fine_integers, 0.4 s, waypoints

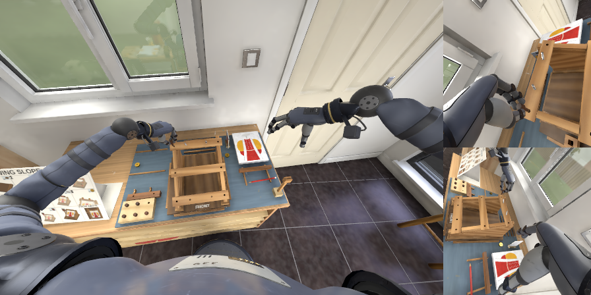R 494 -181 1172, 5 13 -99, 37 92 14, 96, tips 15 -12 123, 24 106 124, 7 107 125, -10 40 66, -22 39 60. L 535 287 1043, 15 5 -99, -84 53 -11, 5, tips 15 -37 124, 25 -58 126, 6 -55 124, -10 -43 56, -22 -42 51. Base. Head 6 52. Camera 124 8 1559, 61 6 -79, 11 -99 0
49429,-18115,117165,5979,30502,2091,9600,1546,-1248,12295,2362,10589,12425,673,10655,12513,-992,4036,6639,-2153,3873,5955,53485,28708,104251,-14583,26059,-520,471,1510,-3686,12434,2490,-5780,12563,554,-5533,12450,-1040,-4283,5596,-2209,-4208,5081,0,0,0,1054,9091

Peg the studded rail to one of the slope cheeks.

49435,-18122,117143,5980,30507,2093,9600,1552,-1253,12313,2367,10588,12438,679,10659,12508,-997,4059,6631,-2135,3874,5952,54267,29138,102322,-14661,25917,-1161,0,1686,-4825,12058,2266,-4906,12263,550,-5151,12284,-974,-4230,5569,-2172,-4214,5081,0,2,2,1054,9086
